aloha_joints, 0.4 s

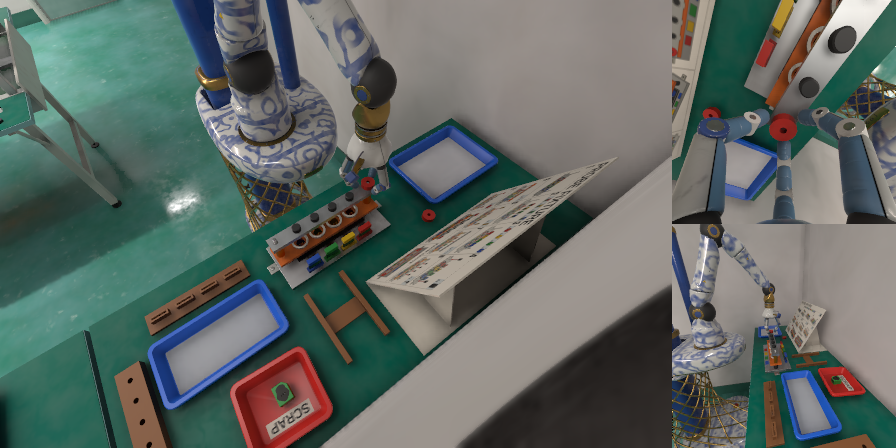R joints 2 14 19 127 -6 40 -159, 391 92 121, -1 0 -100, -100 -1 1, 39, tips 0 -28 146, 24 13 146, -24 14 147. Torso joints 518. Base. Camera 746 -204 678, -46 26 -85, 57 82 -5
[0.028, 0.241, 0.325, 2.221, -0.110, 0.705, -2.781, 0.27, 0.000, -0.028, 0.146, 0.024, 0.013, 0.146, -0.024, 0.014, 0.147, 0.518, 0.000, 0.000, 0.000]

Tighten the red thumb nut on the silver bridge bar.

[0.028, 0.241, 0.325, 2.220, -0.109, 0.705, -2.780, 0.09, 0.000, -0.019, 0.145, 0.017, 0.010, 0.145, -0.016, 0.009, 0.145, 0.518, 0.000, 0.000, 0.000]
